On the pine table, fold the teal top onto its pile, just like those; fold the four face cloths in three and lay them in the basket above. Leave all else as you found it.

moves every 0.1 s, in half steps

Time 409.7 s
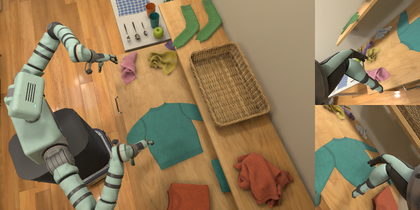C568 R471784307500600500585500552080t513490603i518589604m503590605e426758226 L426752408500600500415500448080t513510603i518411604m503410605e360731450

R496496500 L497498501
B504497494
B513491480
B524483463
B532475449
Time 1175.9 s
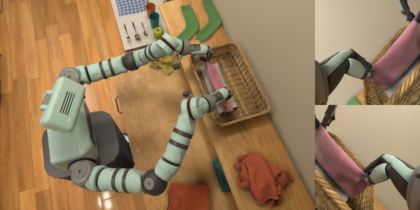C568 R559709341542588522578453542000t512529605i518542606m501543606e488707260 L546708386547588504412548494001t514471605i518457606m507457607e459735403

R470512493491500514500 L468514492499500517500e500498500
R480514495491500516500 L480512495499500517500t502473488
R494514499493500515500 L494512499499500517500
R507514503494500513500 L507514503498500514500
R519512507492500512500 L519514507499500513500
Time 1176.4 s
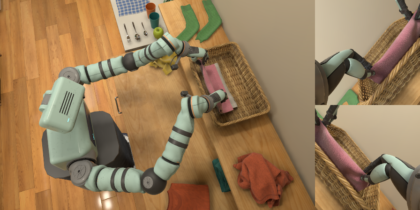C568 R555713340530594516583466544000t512529605i518542606m501542606e488706262 L542713385533594502406534493001t514472605i518458606m507457607e459733402

R523512508494500508500 L523512508499500511500
R523512508497500505500 L521512507499500506500
R519512507498500504500 L519512507500500504500
R517512506498500504500 L517510506
R517512506 L515512505499500502500
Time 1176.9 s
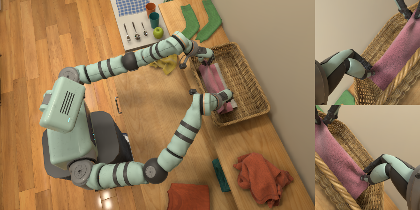C568 R562718342523596513585473546000t512529605i518542605m501542606e489708271 L549718387527596502404527493001t514472605i518458606m507457606e460728399

R517512506499500502500 L515512505499500502500
R515514505497500501500 L515514507501500503500
R514516504497500501500 L513516506
R511516505 L511516505499500502500
R509514504 L509514504
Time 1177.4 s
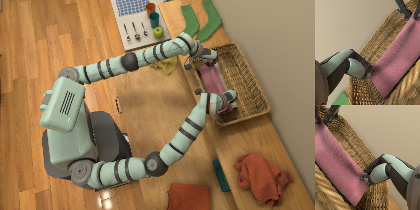C568 R567723344522597511585475546000t512529605i518542605m501542606e490711277 L554723389524597502403524493001t514472605i518458606m507457606e460726397

R507510503 L507510503
R508508502 L507508503
R508506502 L505506503501500498500
R505506503 L505506503
R504504502501500498500 L504504502501500498500
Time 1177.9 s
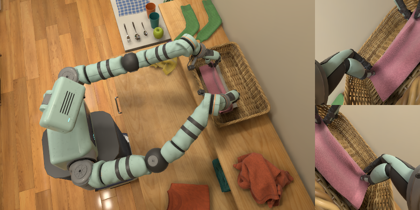C568 R570726345522597512585475546000t512529605i518542605m501542606e490712280 L558726390525597502403525493001t514472605i518458606m507457606e460724395

R504502502 L501502503
R500498500501500498500 L499500502499500497500
L496498500
hold
hold
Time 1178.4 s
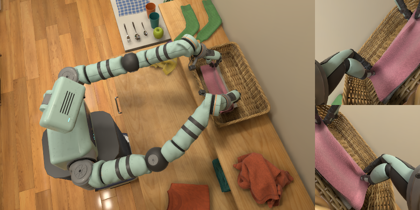C568 R572726345523597512585474546000t512529605i518542605m501542606e490713281 L559726390526597501404526493001t514472605i518458606m507457606e460725395

hold
hold
R494498499 L494498499
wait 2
Ri498483492 Lt502473488
R498498499t502517493i499491496m502497497 L496498500t501482493i499509496m497504496
Rt501500498i500508500m502510499 L497498501t499499498i500491501m497491499
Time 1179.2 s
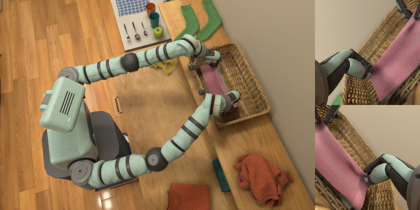C568 R572726345523597512585474546001t512530604i518543606m502544606e490713281 L559726390526597501404526493002t514471605i518457606m505456606e460725395

R499496502t501488500i500518501m501515500 L499498502t499511500i500482500m499484500
R500496500t500486500i500519499m501516499 Lt499514500i500479500m499482499
R498498499t500487501i500515499m501513500 L497498501i500486498
R498498499t500494500i500506499m501507500 L498498499t500506500i500495499m499494499
R498498499i500501500 L498496499t500502500
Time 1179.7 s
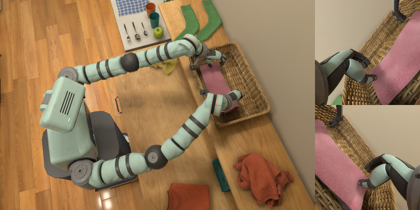C568 R573726345523597512585474546035t513516604i518563605m504563605e490713283 L560726390526597501404526493035t513484605i518437605m504437605e460722394

hold
hold
Lt500499500
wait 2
R494484499502500496500t500501500 L491486500502500496500
R494472499503500493500 L491474500501500494500
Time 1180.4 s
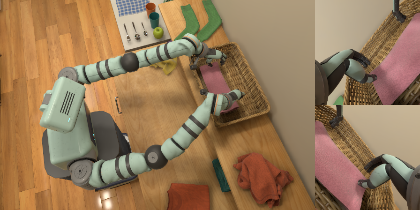C568 R573724345525596513585472546034t513516604i518563605m504563605e489713283 L560724391527596502404527493034t513484605i518437605m504437605e460722394

R492466498503500493500 L490468498500500491500
R490464498505500494500 L488464497501500489500
R488460497506500492500 L487462499502500492500
R488458497504500491500 L490460498502500492500
R486456496504500491500 L486456496500500491500
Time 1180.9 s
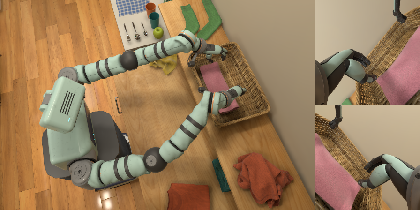C568 R572714345532593517582464544034t513516604i518563605m504563605e489710280 L559714390535593503407535493034t513484605i518437605m504437605e459721395

R485456495503500493500 L484456497500500491500
R483456494503500493500e493480492 L482456496502500492500
R482456496503500495500 L480456495501500494500
R481458493 L478460494
R478462494 L478460494
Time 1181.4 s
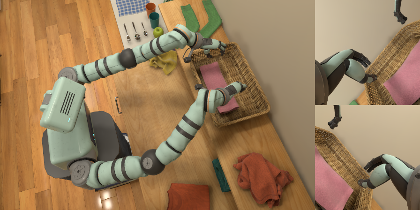C568 R568703344536592519581460543034t513516604i518563605m504563605e487704277 L555703389540592503409540493034t513484605i518437605m504437605e458718396

R478464494 L478464494
R478466494499500502500 L478468494501500503500
R478472494498500504500 L478472494500500504500
R480476495498500504500 L480476495500500504500
R488484497 L486484498
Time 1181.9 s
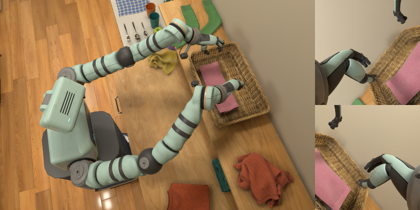C568 R564696343534592518581462544034t513516604i518563605m504563605e485700278 L551696388538593503408538493034t513484605i518437605m504437605e457712394

R494494499499500502500
R496498500
hold
R492496498 L490498498
R468498492501500498500 L467498489499500497500
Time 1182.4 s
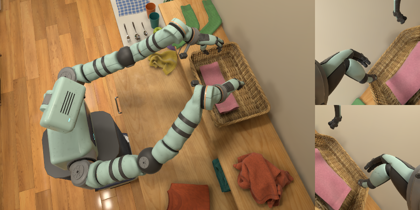C568 R563696343533593518582463544034t513516604i518563605m504563605e485699278 L549696387538593503408538493034t513484605i518437605m504437605e457712394

R441500484502500496500 L443502485
R431504477502500496500 L430506481499500497500e506564534
R429510476501500498500 L426510479501500498500e505554527
R428516480501500498500 L428516480501500498500
R432520480e488496444 L433520482
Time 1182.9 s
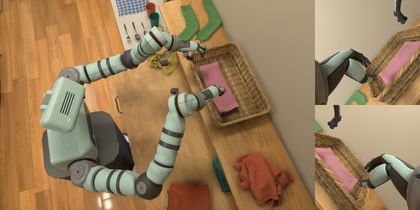C568 R545699337537591519580459543034t513516604i518563605m504563605e484699258 L531699382541591503409542493034t513484605i518437605m504437605e459729402

R438524482 L439524483
R443530485 L444530483
R451542486500500504500 L449542486500500504500
R458554487497500505500 L455554488499500506500
R461570489494500508500 L461570489499500511500
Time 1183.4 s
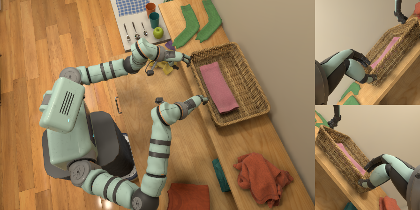C568 R532709333535592519581460543034t513516604i518563605m504563605e481700246 L519709379540592503409540493034t513484605i518437605m504437605e459743404

R466582493494500513500 L467584489498500514500e486558522
R471588496494498513500 L471592491498500514500e477552540
R476592495494498513500 L476594495498502514500e472544551
R482590496492500512500 L481590498498502514500e474544538
R486582498493500510500 L486584498499500513500e477552516
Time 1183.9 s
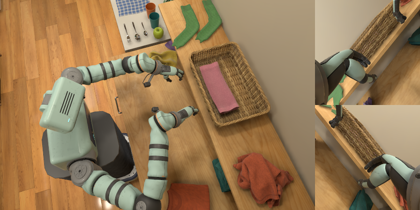C568 R525736332525596513585472546034t513516604i518563605m504563605e483707241 L512736377528596502404528493034t513484605i518437605m504437605e453757413

R488580497496500509500 L488582497499500511500e478556505
R488580497496500509500 L488582497499500511500e478556501
R490578498494500508500 L490578498499500511500e478554501
R492574498494500508500 L492574498499500511500e477550498
R494572499496500509500 L492572498498500510500
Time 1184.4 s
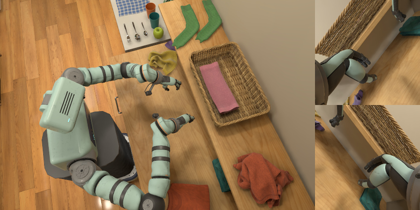C568 R523759331516598508587482547034t513516604i518563605m504563605e486715241 L510759376519598501402519493034t513484605i518437605m504437605e446772414

R494568499497500507500 L494570499498500508500
R494566499497500507500 L494566499500500509500
R496562500497500507500 L496560498500500509500
R497556501497500505500 L498556499499500506500
R497550501498500504500 L497550501500500504500
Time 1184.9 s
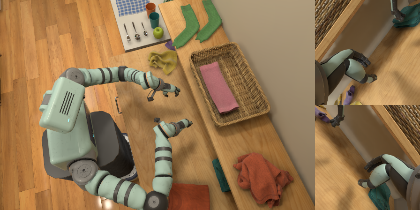C568 R522775331510599506587488547034t513516604i518563605m504563605e489724243 L509776375512599501401512493034t513484605i518437605m504437605e440782414

R497528501 L496528500
R498506499497500501500 L496506500499500502500
hold
R497496501500500500500
hold
hold
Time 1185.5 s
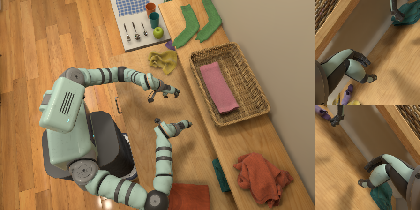C568 R522779331509599505588490547034t513516604i518563605m504563605e489726244 L509780376510599501401510493034t513484605i518437605m504437605e438784414

L500496500
R500496500 L502494501
hold
hold
hold
B500502500
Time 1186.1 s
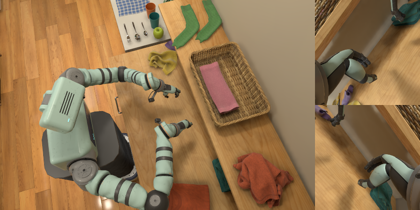C568 R522779331509599505588490547034t513516604i518563605m504563605e489726244 L509779376510599501401510493034t513484605i518437605m504437605e439783414

B499508500
B498517500
B496527500
L493498510 B495537501
B494545501
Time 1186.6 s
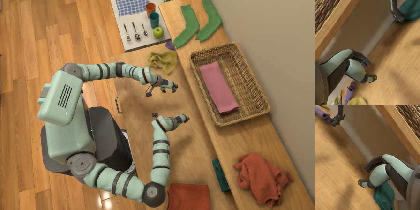C568 R518779341509599505588490547034t513516604i518563605m504563605e485726255 L505779386510599501401510492034t513484605i518437605m504437605e434783425

B494551501
B493557501
B492562501
B492565501
B492566501
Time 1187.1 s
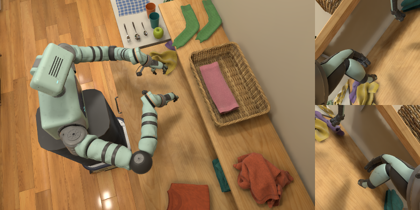C568 R505779371509599505587490547034t513516604i518563605m504563605e472726285 L492779416510599501401510492034t513484605i518437605m504437605e421783454

B491567501
B491566501
B492563501
B493558501
B493553501
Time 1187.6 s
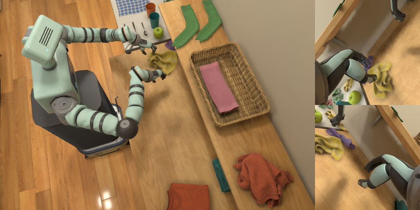C568 R491779402509599505587490548034t513516604i518563605m504563605e458726317 L478779447510599501401510492034t513484605i518437605m504437605e406783487

B494546501
B495538500
B496530500
R501498494 B498521500
B499511500
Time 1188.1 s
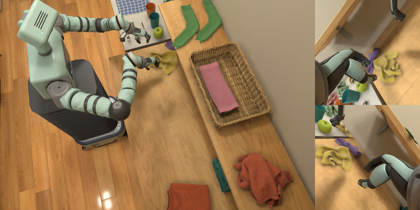C568 R482779423509599505587490548034t513516604i518563605m504563605e450726335 L469779468510599501401510492034t513484605i518437605m504437605e398783505

hold
hold
hold
hold
hold
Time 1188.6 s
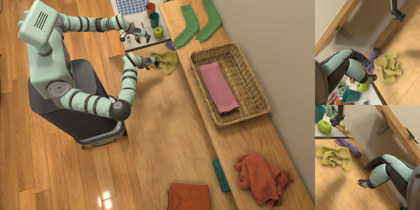C568 R483779423509599505587490548034t513516604i518563605m504563605e450726336 L469779468510599501401510492034t513484605i518437605m504437605e398783506

hold
hold
hold
hold
R496506498502494496500t500504500i500495500m500495500
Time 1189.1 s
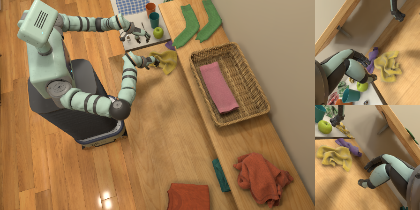C568 R482779423509599505587490548034t513516604i518563605m504563605e450726336 L469779468510599501401510492034t513484605i518437605m504437605e398783506

R496516500504486491500
R497522501507482490500t500504500i500495500m500495500
R497524501507482490500t500503500i500496500m500496500
R497526501509480489500t500499500i500499500m500499500
R497530503509478489500t500506499i500496499m500498499
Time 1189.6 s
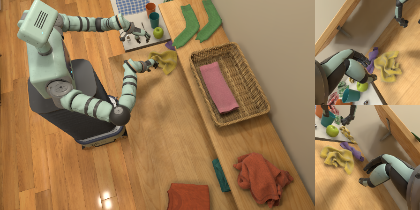C568 R482786424517598513577479560023t513521604i518556605m504556605e449733331 L469779468510599501401510492034t513484605i518437605m504437605e398783506

R497532505509478489500t500501500i500499500m500499500
R499534506512478488500t500503500i500497500m500498500
R497538505515478487500t501511497i499492498m500495499
R497540505515476487500t500502500i500499500m500499500
R498540508514476489500t499497501i500504501m500502501
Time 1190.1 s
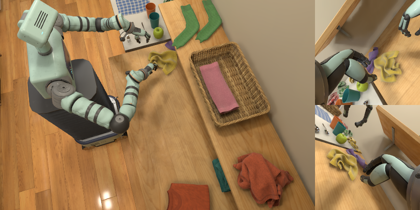C568 R483797426523593528559463572010t514529603i517550604m504553604e446746326 L469779468510599501401510492034t513484605i518437605m504437605e398783506

R498540510516476490500m500503501
R499542513516476490500
R499544517516476490500i500501500
R500542520518476490500
R501542522517478492500
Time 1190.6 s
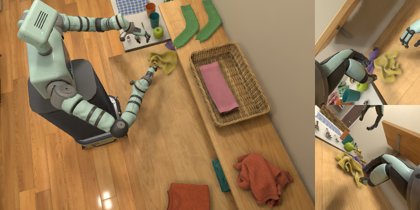C568 R483808430523586545540449577020t513523604i518556606m504556605e443762325 L469779468510599501401510492034t513484605i518437605m504437605e398783506

R500542524517480492500
R500540524517480492500
R500536524516482494500
R500534524515484496500
R500532524514484498500
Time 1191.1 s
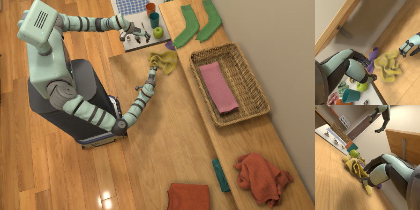C568 R484820438518576563520435573020t513523605i518556605m504556606e439777333 L469779468510599501401510492034t513484605i518437605m504437605e398783506

R499528522512486497500
R499514513
hold
R496498498500500500500
hold
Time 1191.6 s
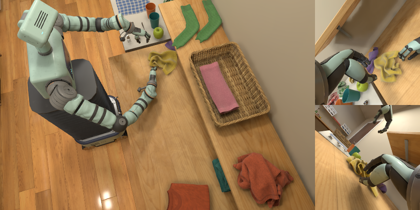C568 R484824441514572568515430570020t513523605i518556605m504556606e438782338 L469779468510599501401510492034t513484605i518437605m504437605e398783506

hold
R500498504500508500500t500501500i500499500m500499500
R500500509500518500500t501506499i500496499m500498499
R500502513500522500500t500502500i500498500m500498500
R500502513500522500500t500507498i500496499m500497499
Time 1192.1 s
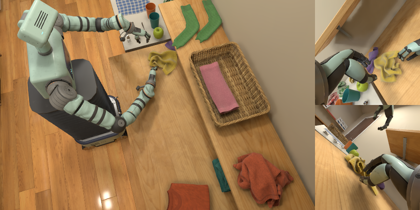C568 R484825442521572566522431568015t513526604i518553605m504554605e435786338 L469780468510599501401510492034t513484605i518437605m504437605e398783506

R500502513500522500500t500499500i500501500m500499500
R500502513500520500500i500501500
R499500517501516498500t500497501
R501500518501514498500m500501500
R499500517500510500500
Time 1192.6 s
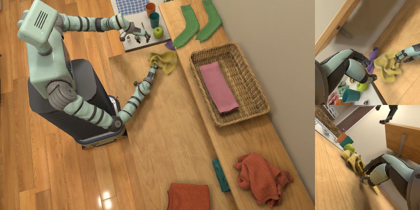C568 R485826446531572562533430564015t513526604i518553605m504553605e428795343 L469779468510599501401510492034t513484605i518437605m504437605e398783506

R497498516500508500500
R497498516500506500500
R496498518500504500500
R497496516
R496496514501502498500
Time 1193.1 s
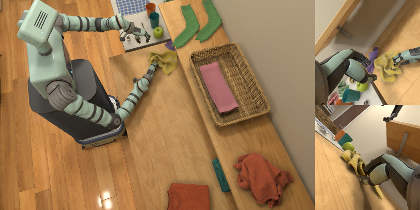C568 R485827451535572560537431562016t513525604i518553605m504554605e426798348 L469779468510599501401510492034t513484605i518437605m504437605e398783506

hold
hold
R497496501
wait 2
R497496503t500504500i500497500m500497500
R494496508t500505500i500496500m500496500
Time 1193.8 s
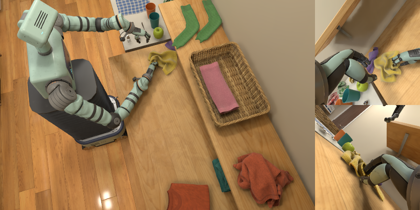C568 R485827452536572560537430561014t513526604i518553605m504553605e425799349 L469779468510599501401510492034t513484605i518437605m504437605e398783506

R493496510t500505500i500496500m500496500
R494498508t500505500i500496500m500496500
Rt500504500i500496500m500496500
R497496501t500504500i500496500m500496500
Rt500505500i500495500m500495500
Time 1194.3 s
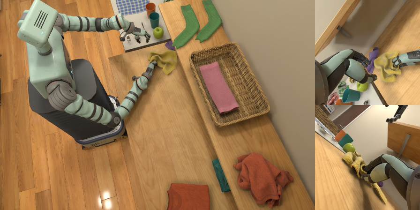C568 R484827454536572560537430562002t513532605i518547605m504547605e425800350 L469779468510599501401510492034t513484605i518437605m504437605e398783506

Rt500505500i500495500m500495500
Rt500507499i500494499m500494499
Rt500503499i500492498m500493499
Rm500493499
Rt500515495i499492497m500495497
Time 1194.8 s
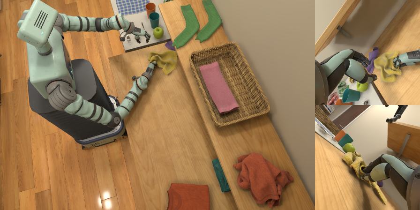C568 R484827454536572560537430561001t513530606i519543606m503543607e425800350 L469779468510599501401510492034t513484605i518437605m504437605e398783506

Rt502526491i498487494m501493495
Rt503534486i497483492m501491494
Rt503529487
Ri496483492m500495497
Rt503525488i496482491m500495497
hold
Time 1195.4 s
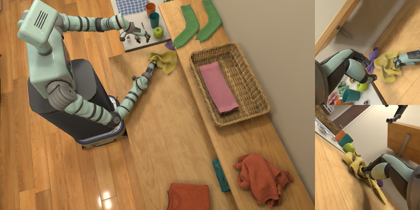C568 R484827454536572560537430561000t513539605i519544606m505539604e425799350 L469779468510599501401510492034t513484605i518437605m504437605e398783506

hold
hold
R495492496497500501500
R495488491
R495484487497500503500
R494482484497500503500
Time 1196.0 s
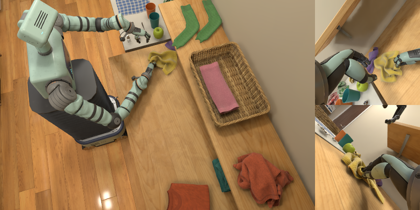C568 R483825452535573559537432563000t513539605i519544606m505539604e427798347 L469779468510599501401510492034t513484605i518437605m504437605e398783506

R495480482495500502500
R491478481494500504500
R489476480493500506500
R489476480491500505500
R487474476491502505500e521466472
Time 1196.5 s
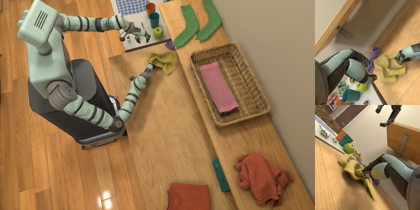C568 R481820447532578554540437567000t513539604i519544606m505539604e431791340 L469779468510599501401510492034t513484605i518437605m504437605e398783506

R485472475491504505500e520466472
R484472477491504505500
R484474477491504505500
R483476479491504505500
R484478482493504506500
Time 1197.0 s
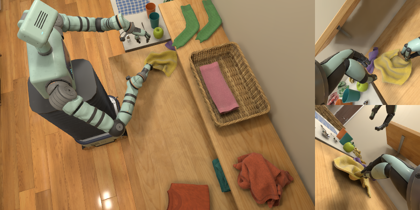C568 R477814440531583546545445570000t513539604i519544606m505539604e434784333 L469779468510599501401510492034t513484605i518437605m504437605e398783506

R490486489
hold
hold
hold
hold
hold
